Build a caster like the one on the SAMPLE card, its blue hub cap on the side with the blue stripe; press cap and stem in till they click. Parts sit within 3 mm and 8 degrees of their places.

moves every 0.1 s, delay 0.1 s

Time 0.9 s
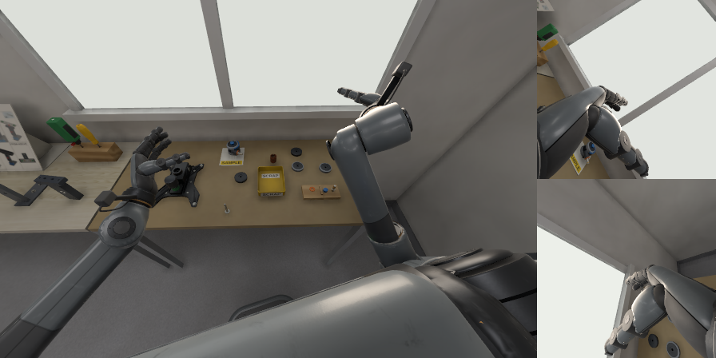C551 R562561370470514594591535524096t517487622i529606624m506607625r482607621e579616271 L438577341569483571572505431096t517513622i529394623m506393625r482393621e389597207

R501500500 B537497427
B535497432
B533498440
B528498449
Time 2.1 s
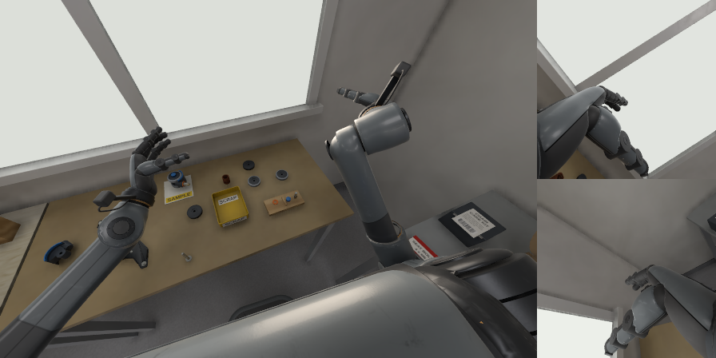C551 R562561371470514594591535524096t517487622i529606623m506607625r482607621e580616272 L437577341569483571572505431096t517513622i529394623m506393625r482393621e388596212

hold
hold
hold
hold
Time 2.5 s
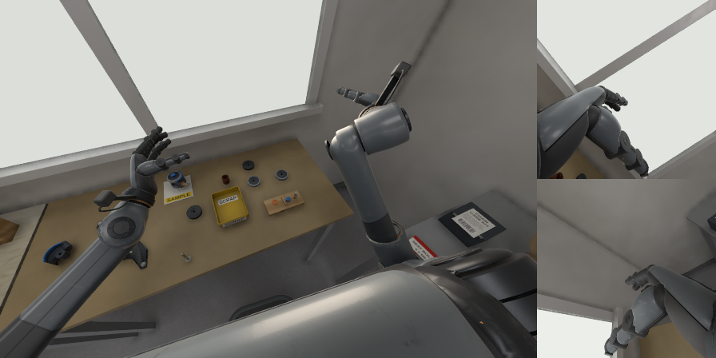C551 R562561371470514594591535524096t517487622i529606623m506607625r482607621e580616271 L438577341569483571572505431096t517513622i529394623m506393625r482393621e388597212

B500500500
Lm500504500
Lm500524498r501516502
Lm500550481r504543493
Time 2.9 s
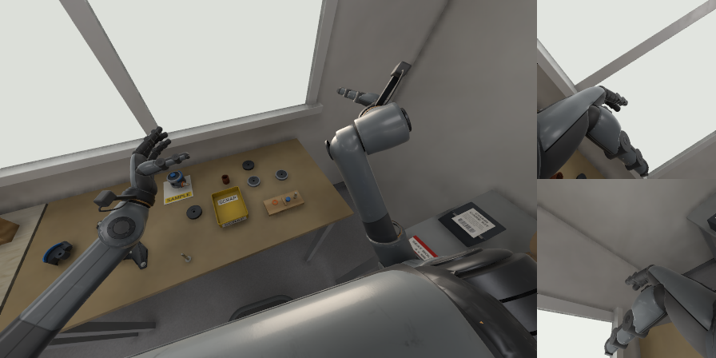C551 R562561371470514594591535524096t517487622i529606623m506607625r482607621e580616271 L438577341569483571572505431096t517513622i529394623m506396625r482393621e388597212

Li500501500m500556457r505562466
Lm500536457r503549449
Lm500514472
Lr500505479
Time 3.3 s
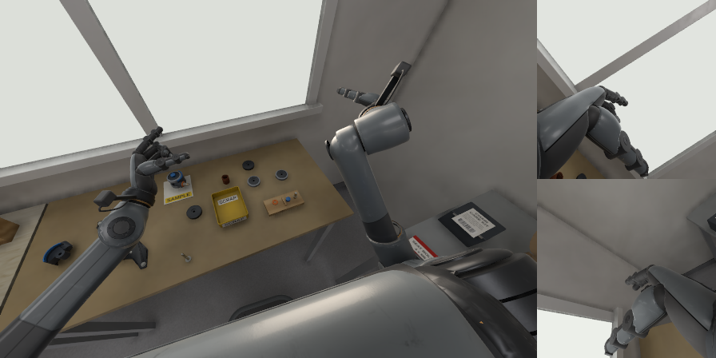C551 R562561371470514594591535524096t517487622i529606623m506607625r482607621e580616271 L438577341569483571572505431071t517513622i529395624m506454583r487459582e388597212

Lm500501495r500501493
Lr500500495
Rm500496500 Lm500500497
Rm500476498r501485501
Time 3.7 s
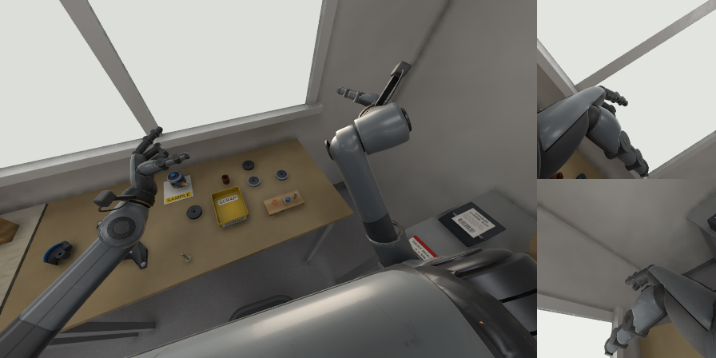C551 R562561371470514594591535524096t517487622i529606623m506607625r482607621e580616271 L438577341569483571572505431071t517513622i529395624m506456576r487460568e388596212

Rm500450481r504457493
Ri500499500m500444457r505438466
Rm500464457r503450449
Rm500486472r501476457
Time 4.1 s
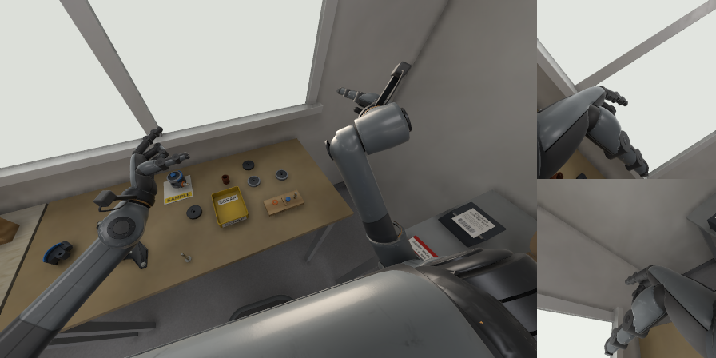C551 R562561371470514594591535524074t517487622i529605624m506550596r487552603e580616271 L438577341569483571572505431071t517513622i529395624m506456575r487460567e388596212

Rm500497491
Rm500499495r500499493
Rt500501500i499496501r500501496 Lt500498500i499504501
R497506503499498499500t500507502i499490502m500500497r500501497 L497505499501501498500t500493502i499510502
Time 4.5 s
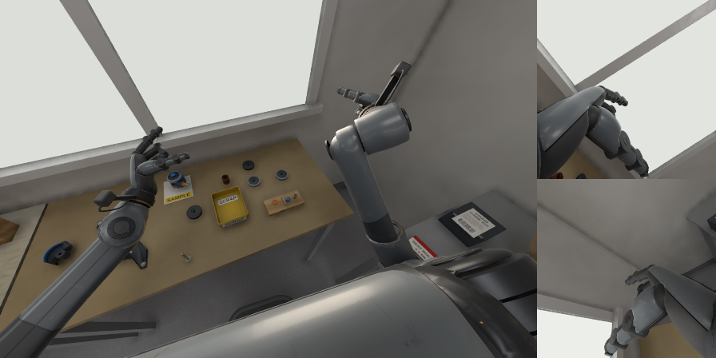C551 R562561371470514594591535524071t517487622i529605624m506544577r487539570e580616271 L438577341569483571572505431071t517513622i529395624m506456575r487460567e388596212

R493514508498496497500t500512502i499491501 L492513498502503496500t500488502i499509501
R488524512496494494500t500507501i499493500r500500499 L487525497502505493500t500493501i499507500
R484532515494491492500i500496500e509498491 L482532495503506490500i500504500
R482539517493489491500i500497500e511497491 L478537494504508487500i500503500
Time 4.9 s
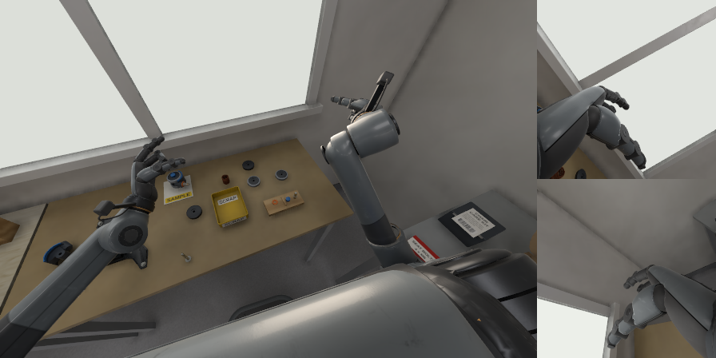C551 R558569374465520591591531528057t517496623i528594625m506544575r487540567e580616270 L433584340570476567569501428057t517504624i528406625m506456575r487460567e386593211

R482542517493489490500e511497492 L477540493504509486500
R482543513493488490500t500502499e510497493 L477541493504509486500t500498499
R482545509492487490500t500501500i500499500e511496492 L476542494504509486500t500499500i500501500
R484545501492487489500t500511502i499490501m500500498r500500499e513495489 L477540494504509487500t500490502i499509501m500500499r500500498e502507519
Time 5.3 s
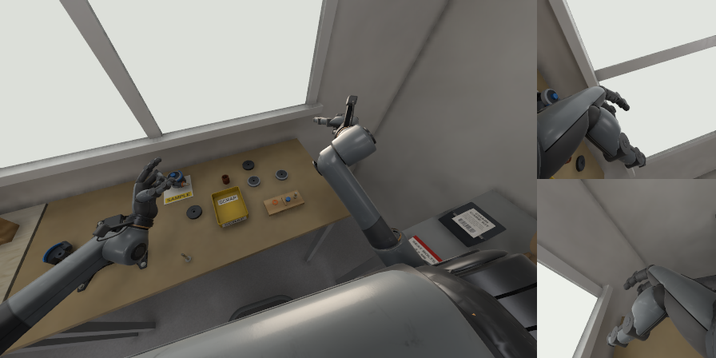C551 R549588380454535581589521541054t517497623i528592625m506544575r487540567e585615266 L423601337571457556560493420054t517503623i528408625m506456575r487460567e380585217

R486545492492488489500t500503500i500501500m500499500r500499500e514495484 L479537494504508488500t500497500i500499500m500501500r500500499e505510519
R487545489492488490500i500502500r500500501e514494485 L484530495503506490500i500498500m500501500
R486545492492487490500m500500501r500500501e512494491 L489521497502504493500m500500501r500500501
R485546497492487489500e509494500 L494511498501502496500
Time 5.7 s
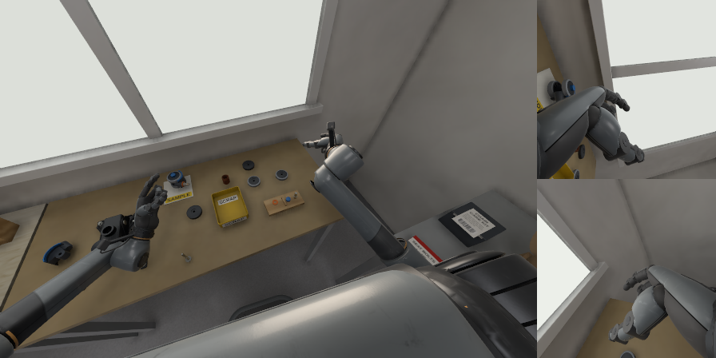C551 R543608377447552567582513555049t517501624i528591625m506543575r487540567e591613260 L415615334568443546549489414049t517498624i528409625m506457575r487460566e382589224

R483546503492487489500e506495508 L498504500t500501500
R482545507492487489500e502496515
R481545508492488490500e499496519
R480543508492488490500
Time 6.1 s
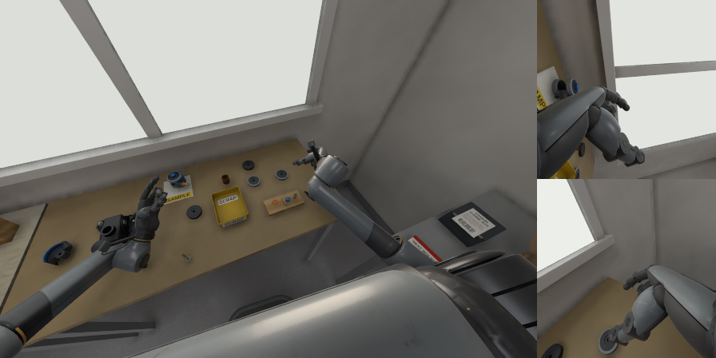C551 R535629378446568549572508569050t517501624i528592625m506544575r487540567e593611263 L414617334567441545548489413051t517500624i528408625m506456575r487460567e383591226

R481541508492488490500
R484533508494491492500
R488523506496494494500
R493513503497496497500
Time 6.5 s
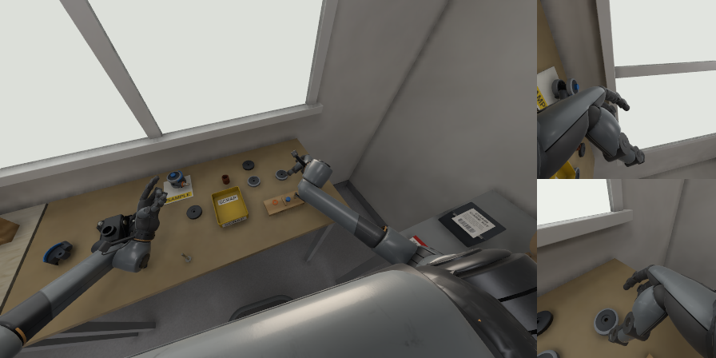C551 R528646381449580533562507578050t517501624i528592625m506544575r487540567e591610271 L414617334567441545548489413051t517500624i528408625m506456575r487460567e383591225

R498504501499498499500
hold
hold
R496508502t500501500
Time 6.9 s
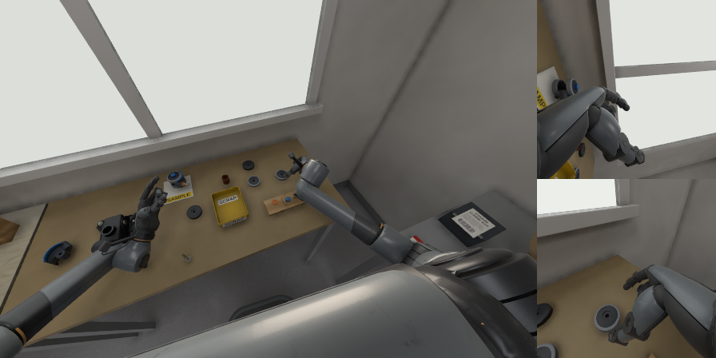C551 R526648381450581531560507580050t517501624i528592625m506544575r487540567e589610274 L414617334567441545548489413051t517500624i528408625m506456575r487460567e383591226

R491517505t500504500i500497500r500500499e491504505
R487525507t500515500i499487500m500500498r500500497e486506507
R485529508t500504500i500497500m500500499r500500499e482507507
R486525507t500497500i500502500m500500501r500500501
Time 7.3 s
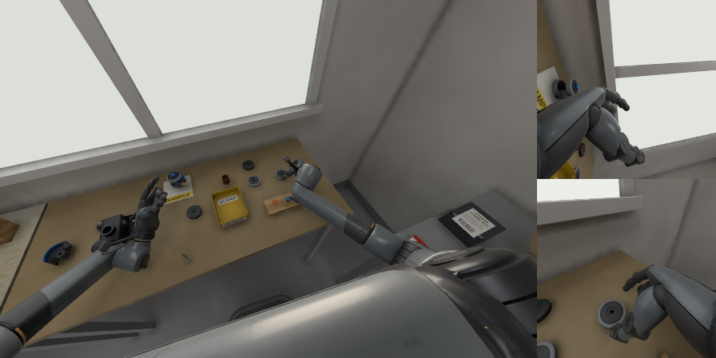C551 R522656384450581531560507580039t517509624i527584625m506544574r487540565e586612275 L414617334567441545548489413051t517500624i528408625m506456575r487460567e383591225

R490518505m500500501
R495508503r500500501
hold
R500500500
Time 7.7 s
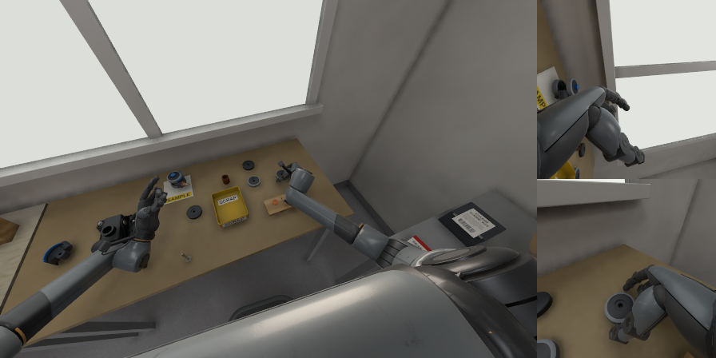C551 R519662386450581531560507580047t517503624i527589625m506544575r487540567e580614278 L414617334567441545548489413051t517500624i528408625m506456575r487460567e383591225

hold
Rt500502500i500499500
Rt500504500i500496500
R500501500t500504500
Rt500504500i500496500
R500501500t500504500i500496500
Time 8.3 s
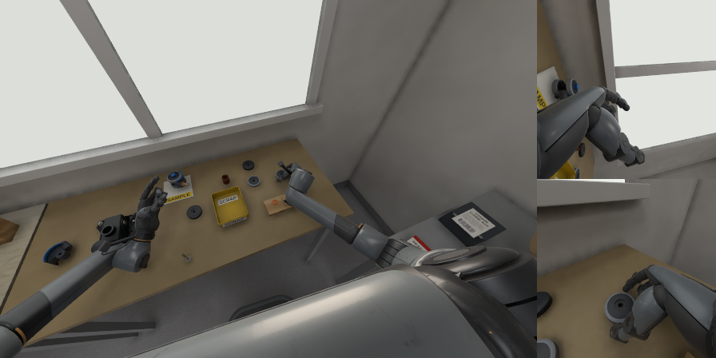C551 R518663386450581531560507580043t517506624i527586625m506544575r487540567e580614278 L414617334567441545548489413051t517500624i528408625m506456575r487460567e383591225

R499501500i500496500
R499501500t500503500i500496500
R499501500t500503500i500496500
Rt500498500i500500499
Rt500503500i500496499m500500499r500500499
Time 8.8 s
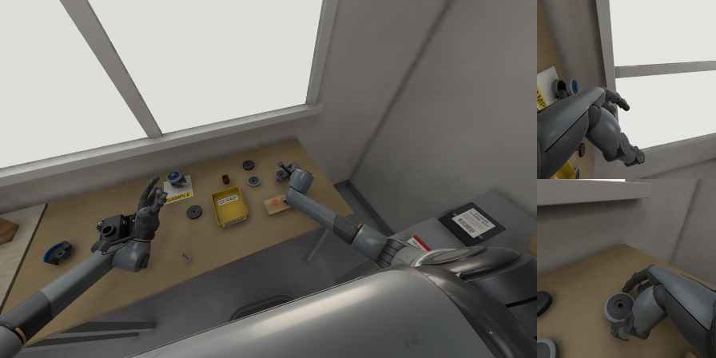C551 R518663386450581531560507580037t517509624i527582625m506544575r487540567e579614278 L414617334567441545548489413051t517500624i528408625m506456575r487460567e383591226

Rt500509500i499491499m500500497r500500497
Rt500513499i499487499
R500500501m500500497r500500497
Rt501514499i499487499m500500497r500500497
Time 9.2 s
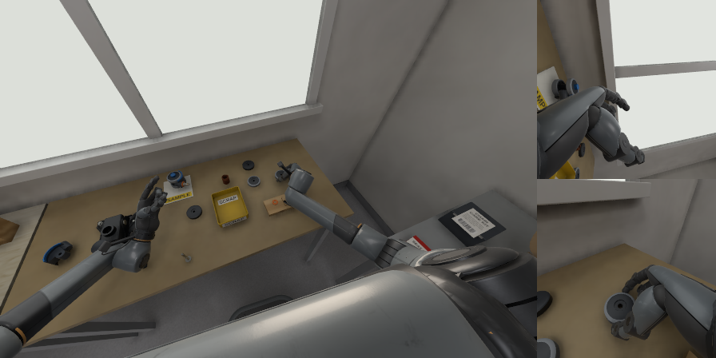C551 R518663386450581531560507580036t516510624i527580625m506544573r487540565e579614278 L414617334567441545548489413051t517500624i528408625m506456575r487460567e383591225

R500499500500501501500t502514499m500500497r500500497
R500491500499501501500i499486498m500500497r500500497
R498481499498500503500m500500497r500500497 L499500500
R490473495495500507500 L499500499499500499500
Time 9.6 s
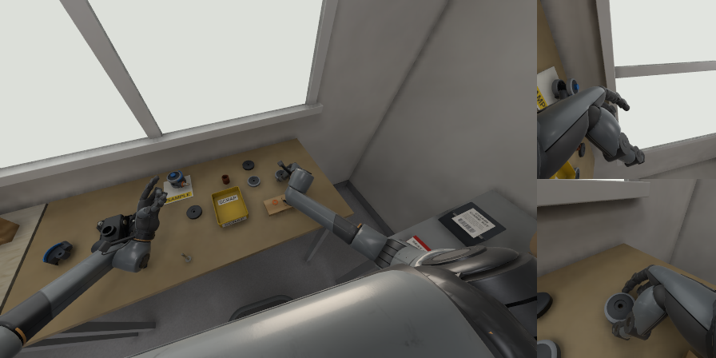C551 R518662386449581531560508579035t516510623i527580625m506544569r487540561e579614278 L414617334567441545548489413051t517500624i528408625m506456575r487460567e383591225

R481471490492500512500m500500497r500501497e504496504
R472472486490500514500e500498505 L500500500500500500500
R467476484490500515500t503514499m500500497e494502503
R465479482490500515500m500501498r500501499e489504501
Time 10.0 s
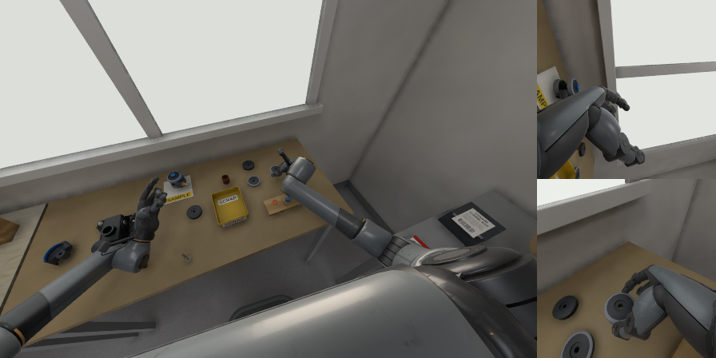C551 R510650382437574523558525577035t516510624i527580625m506544566r487541558e580613279 L414617334567441545548488413051t517500624i528408625m506456575r487460567e383591225

R464480482489500515500e487504501
R464481481489500515500e485505501
R463481481490500515500e484506500
R464481482490500515500
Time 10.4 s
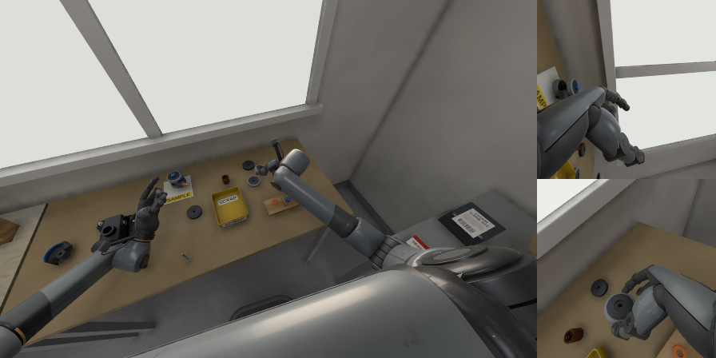C551 R494641374422561512550549571036t516510624i527580625m506545564r487542557e575615279 L414617334567441545548488413051t517500624i528408625m506456575r487460567e383591225

R463482482490500515500
R463483481490500515500
R463483481490500515500
R463483481490500515500
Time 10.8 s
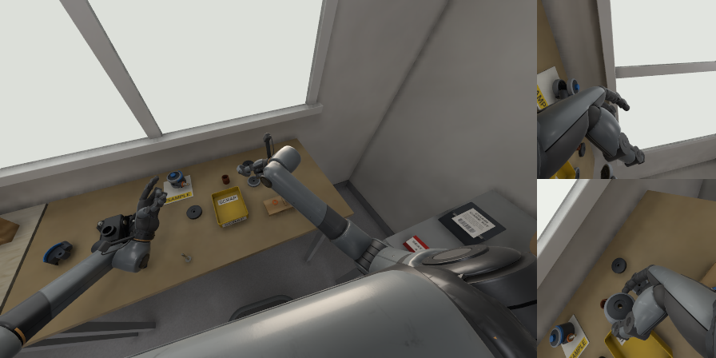C551 R477632366410543505537569562036t516510624i527580625m506545564r487542557e567618278 L414617334567441545548488413051t517500624i528408625m506456575r487460567e383591225

R463483481490500515500e481504497
R463483481490500515500e483503498
R462483481490500515500e489500503
R462483480489500515500e495498507
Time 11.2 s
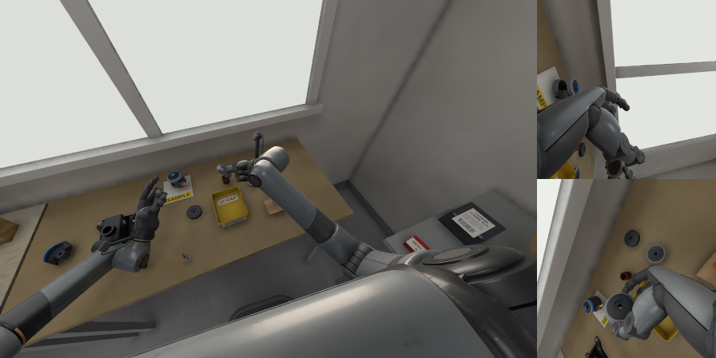C551 R461624357402522501519584551036t516510624i527580625m506545564r487542557e558620277 L414617334567441545548488413051t517500624i528408625m506456575r487460567e383591225

R462484481490500515500e496497508
R462484481490500515500e495497508
R462483480490500515500e494497509
R464484481490500515500e491498505
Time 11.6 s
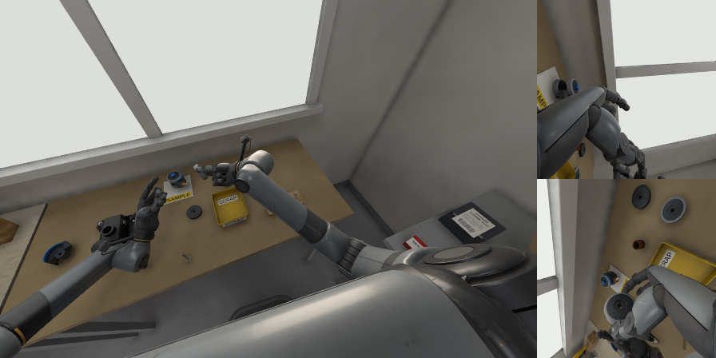C551 R444616349400500499499593537036t516510624i527580625m506545564r487542557e555619280 L414617334567441545548488413051t517500624i528408625m506456575r487460567e383591225

R466485482491500514500e484501498
R473488486493500511500e482502494
R481491489495500507500e486502494
R491496495497500504500
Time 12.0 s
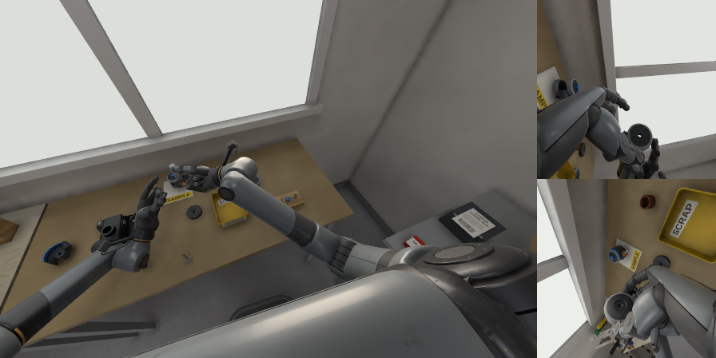C551 R429609342402480501480595524036t516510624i527580625m506545564r487542557e549619280 L414617334567441545548488413051t517500624i528408625m506456575r487460567e383591225

R498499499
hold
hold
L504496504t500498500i500502500
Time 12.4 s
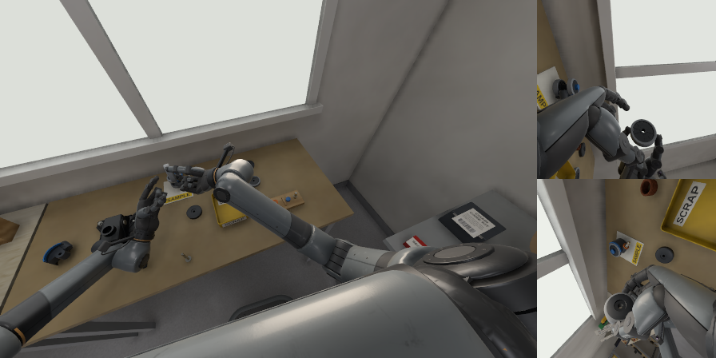C551 R427608340403476501477595522036t516510624i527580625m506545564r487542557e547619280 L414617334567441545548488413051t517500624i528408625m506456575r487460567e383591225

L508491508500501501500t500494500i500505500m500500499r500500499
L512487512499501501500t501479500i499520500m500500497r500500498
L514486514499500501500t500495500i500504500m500500499r500499500
L514487512t500504500i501495500m500500501r500500501
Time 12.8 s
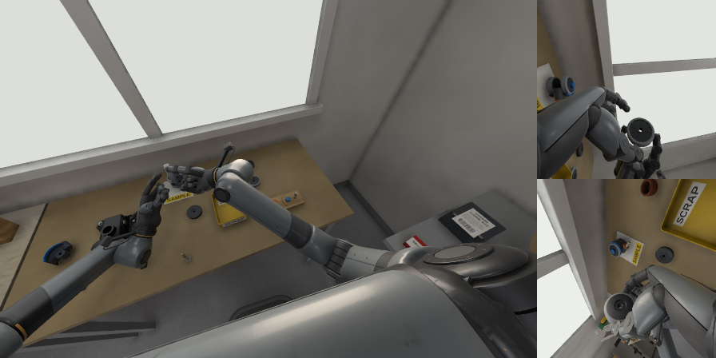C551 R427608340403476501477595522036t516510624i527580625m506545564r487542557e548619280 L417614337568442545547488413041t517493624i527415625m506456574r487460566e383590227

Rt504514499r500501500 L511490508500500501500
L505495504m500500501
L501498501
hold
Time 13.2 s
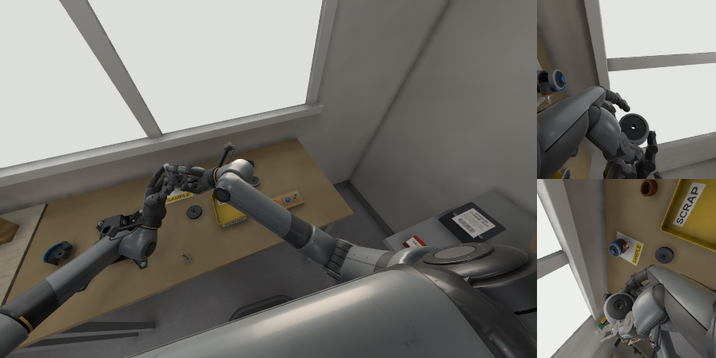C551 R427608340403476501477595522036t517510624i527580625m506545564r486543557e548619280 L421610341568443545548488413046t517496624i527411625m506456575r487460567e383590228

hold
Lt500499500i500501500
L501499500t500497500i500503500
Rt501514499
L501499501t500497500i500503500
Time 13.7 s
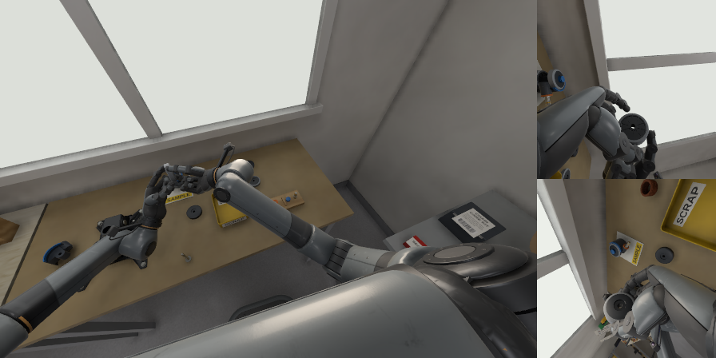C551 R427608340403476501477595522036t518510624i527580625m506545564r486543557e548619280 L421609341568443545548488413045t517495624i527412625m506456575r487460567e383590228

Lt500497500i500503500
L501499501t500497500i500503500
Li500503500
L502499500t500498500i500503500
Lt500498500i500504500
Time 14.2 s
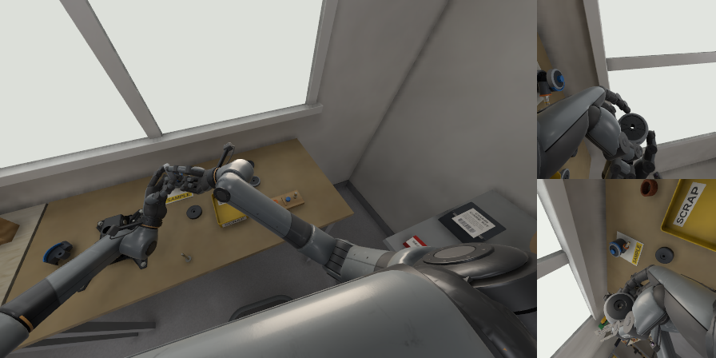C551 R427608340403476501477595522036t517510624i527580625m506545564r486543557e548619280 L422609341568443545548488413039t517492624i527416625m506456575r487460567e383590228

L501499501t500498500i500499500
Lt500498500
Lt500502500
Lt500497500i500505500m500500499r500500499
